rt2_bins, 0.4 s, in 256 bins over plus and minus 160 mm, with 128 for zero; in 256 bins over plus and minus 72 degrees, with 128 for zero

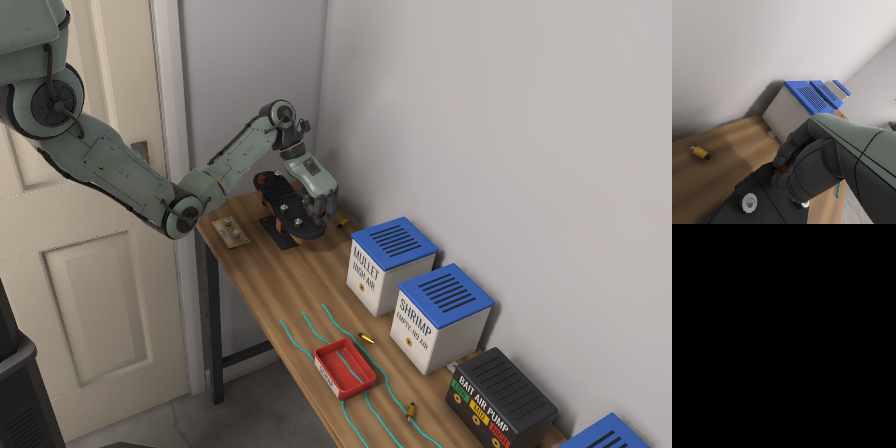R 660 -106 119, 0 0 -100, 1 -100 0, 10, tips 20 42 149, 31 69 150, 8 72 150, -13 49 77. Base. Camera -297 -788 1014, 66 43 -62, 60 -79 9

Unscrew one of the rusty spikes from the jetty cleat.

0 127 128 128 128 129 183 255 127 130 127 128 126 127 128 127 128 128 128 125 128 128 128
